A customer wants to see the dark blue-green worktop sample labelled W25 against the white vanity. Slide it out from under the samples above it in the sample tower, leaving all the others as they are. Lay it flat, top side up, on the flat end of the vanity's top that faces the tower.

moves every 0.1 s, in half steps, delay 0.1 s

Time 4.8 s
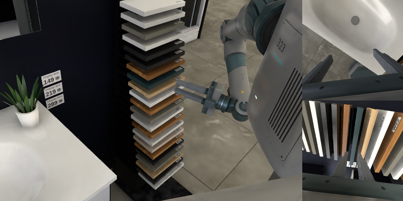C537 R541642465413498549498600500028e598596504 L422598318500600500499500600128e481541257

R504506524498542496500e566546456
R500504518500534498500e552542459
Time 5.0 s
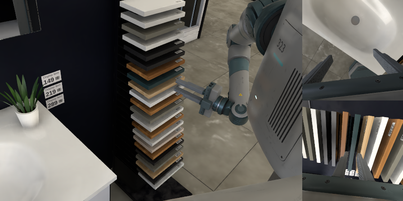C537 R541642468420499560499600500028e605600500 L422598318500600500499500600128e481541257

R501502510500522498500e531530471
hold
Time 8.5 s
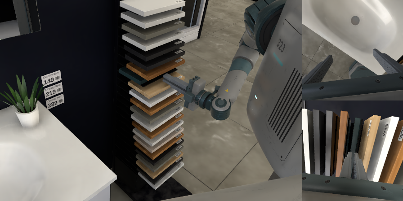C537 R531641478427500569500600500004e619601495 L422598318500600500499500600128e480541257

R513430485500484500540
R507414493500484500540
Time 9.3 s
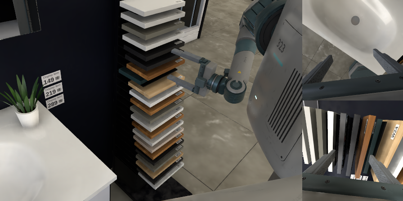C537 R533623475419500559500600500107e616583504 L422598318500600500499500600128e480541257

R476496524500500500500
R463498537
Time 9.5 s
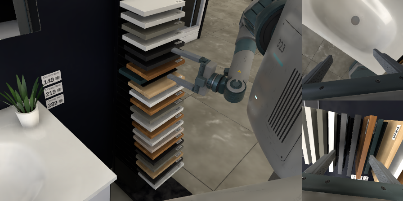C537 R533623476419500559500600500107e615583505 L422598318500600500499500600128e481541257

R456498544
R454498544
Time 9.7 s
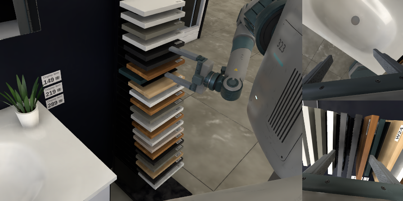C537 R530623479419500559500600500107e612581507 L422598318500600500499500600128e481541257

R458496540
R469498531
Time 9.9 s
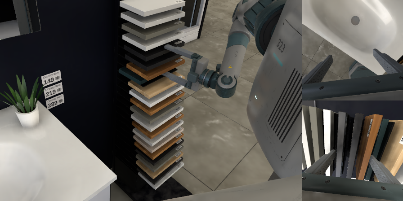C537 R526623482419500559500600500107e607578509 L422598318500600500499500600128e480541257

R480498520500500500504
R489498511
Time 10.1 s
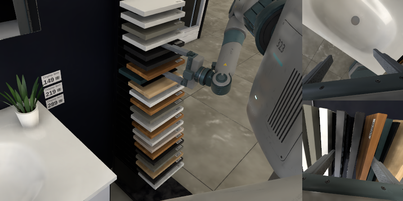C537 R522623486419500559500600500107e604575511 L422598318500600500499500600128e481541257

hold
hold
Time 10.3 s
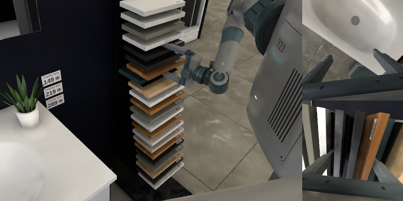C537 R521623487419500559500600500111e602574511 L422598318500600500499500600128e481541257

hold
R500500500
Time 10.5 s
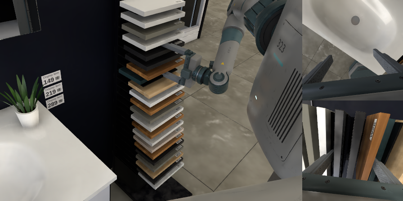C537 R521623487419500559500600500111e602574511 L422598318500600500499500600128e481541257

hold
R500500500500500500503
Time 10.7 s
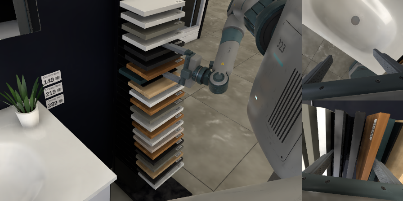C537 R521623487419499559500600500111e602574511 L422598318500600500499500600128e481541257

hold
hold
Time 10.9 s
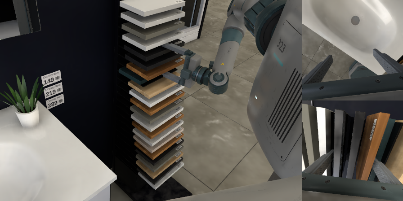C537 R521623487419499559499600501113e603575511 L422598318500600500499500600128e481541257

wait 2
R504502496
R507502495
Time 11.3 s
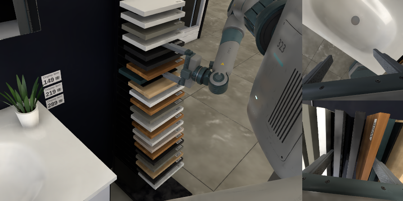C537 R521623487419499559499600501113e602574511 L422598318500600500499500600128e480541257

R513502487
R520502482498500498500
